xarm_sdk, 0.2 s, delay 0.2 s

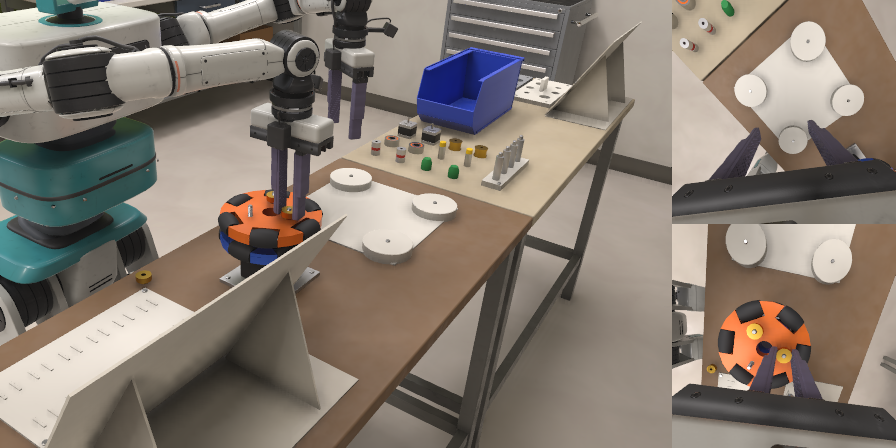R 488 49 1017, 0 0 -100, 100 -2 0, 26. L 409 373 1052, 0 0 -100, 83 -56 0, 87. Base. Camera 1008 -764 1520, -41 78 -48, 87 49 6
right.set_servo_cartesian([487.7, 48.5, 1017.2, -179.9, -0.1, 89.1])
right.set_gripper_position(174)
left.set_servo_cartesian([409.3, 373.3, 1052.3, 180.0, 0.1, 56.2])
left.set_gripper_position(578)
base.move(0.0, 0.0, 0.0)

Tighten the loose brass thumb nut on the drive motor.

right.set_gripper_position(273)
base.move(0.1, -0.1, 0.0)
